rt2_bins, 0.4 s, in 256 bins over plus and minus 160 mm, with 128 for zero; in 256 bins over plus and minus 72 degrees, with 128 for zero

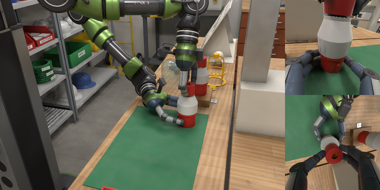R 623 45 133, 0 21 -98, 0 98 21, 31, tips 0 -24 145, 12 24 146, -12 25 146. L 617 50 24, 93 -24 -26, -25 -97 0, 49, tips 0 33 145, 12 -33 146, -12 -33 146. Camera 789 -666 492, -36 81 -46, 92 38 -5

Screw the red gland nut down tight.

0 126 130 127 128 128 45 221 128 128 128 128 128 128 128 128 128 128 128 128 128 128 134 185 128 128 128 128 128 128 128 128 128
